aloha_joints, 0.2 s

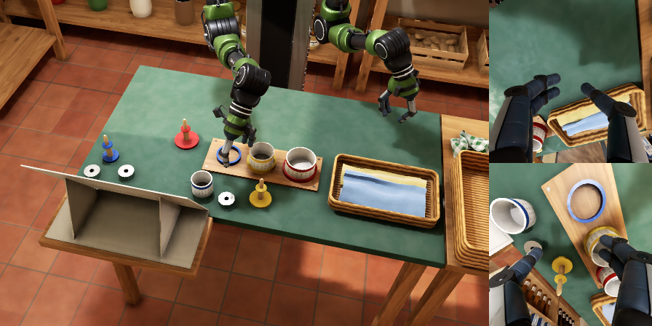R joints -29 23 88 -30 -84 -133, 596 3 108, 0 0 -100, -93 38 1, 86, tips 0 -52 145, 12 51 147, -12 51 147. L joints 34 -11 132 -16 -84 -158, 347 440 127, 0 0 -100, 50 86 0, 31, tips 0 25 145, 12 -23 146, -12 -23 147. Torso joints 690. Base. Camera 1524 223 1187, -63 -13 -76, -22 97 1
[0.602, -0.194, 2.307, -0.279, -1.464, -2.763, 0.24, 0.000, 0.025, 0.145, 0.012, -0.023, 0.146, -0.012, -0.023, 0.147, -0.506, 0.395, 1.528, -0.525, -1.458, -2.313, 0.68, 0.000, -0.052, 0.145, 0.012, 0.051, 0.147, -0.012, 0.051, 0.147, 0.690, 0.000, 0.000, 0.000]

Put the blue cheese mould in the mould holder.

[0.602, -0.194, 2.308, -0.279, -1.464, -2.764, 0.25, 0.000, 0.025, 0.145, 0.012, -0.024, 0.147, -0.012, -0.024, 0.146, -0.424, 0.436, 1.457, -0.524, -1.418, -2.315, 0.69, 0.000, -0.053, 0.145, 0.012, 0.052, 0.147, -0.012, 0.052, 0.147, 0.690, 0.000, 0.000, 0.000]
